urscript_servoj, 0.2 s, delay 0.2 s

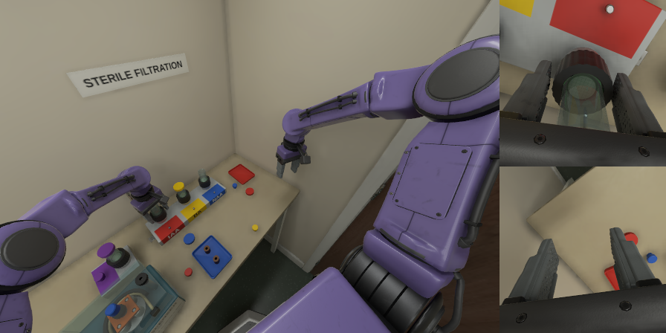R joints 163 29 -10 109 -14 -61 22, 451 -400 231, 0 0 -100, 8 100 0, 56. L joints 106 -4 22 52 -5 -68 73, 631 105 80, 0 0 -100, -52 86 0, 64. Torso joints 825. Base. Camera 122 -41 696, 63 -36 -69, -50 -87 0
servoj([2.8518, 0.5022, -0.1687, 1.8956, -0.2443, -1.0724, 0.3837]) # right
rq_move(103) # right
servoj([1.8512, -0.0760, 0.3818, 0.8995, -0.0859, -1.1872, 1.2806]) # left
rq_move(82) # left
set_torso([0.825])
set_base([0.000, 0.000, 0.0000])

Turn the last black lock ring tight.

servoj([2.8508, 0.5031, -0.1691, 1.8962, -0.2456, -1.0702, 0.3830]) # right
servoj([1.8760, -0.1664, 0.2041, 0.8969, 0.1439, -1.1566, 2.2720]) # left
set_base([0.000, 0.000, -0.0001])
